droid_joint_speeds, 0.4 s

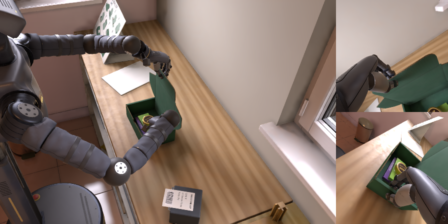R joints 55 32 -60 77 92 -74 -63, 549 -117 884, 0 -1 -100, -9 100 -1, 6, tips 15 35 125, 21 56 126, 4 56 124, -12 55 121, -28 53 109. L joints 74 15 -61 92 29 -95 60, 637 22 1105, 17 1 -98, -98 -4 -17, 1, tips 15 -37 125, 21 -52 126, 4 -53 125, -13 -53 122, -28 -53 110. Torso joints 737. Base. Camera 209 -1020 1945, 29 67 -69, 93 -37 4

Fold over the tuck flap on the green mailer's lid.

[0.00, 0.00, 0.00, -0.01, 0.00, 0.00, 0.00, 1.00, -0.002, -0.006, 0.000, 0.000, 0.000, 0.000, 0.000, 0.002, 0.004, 0.000, 0.000, 0.000, 0.000, 0.000, 0.000, -0.24, 0.21, -0.33, 0.66, -0.93, 0.11, 0.43, 1.00, 0.004, -0.029, -0.014, -0.001, 0.015, -0.006, 0.000, 0.007, -0.001, 0.000, 0.004, 0.000, 0.002, 0.000, -0.001, 0.000, 0.000, 0.000, 0.000]
